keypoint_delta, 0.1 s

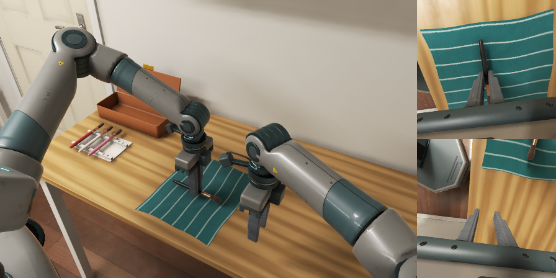R 111 665 502, 0 100 0, 51 0 86, 36. L -44 748 713, 0 100 0, 51 0 86, 11. Base. Camera 778, 0 61 79, 100 1 0

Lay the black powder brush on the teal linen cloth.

R500500500 L502514497506500509494500493 B500500500
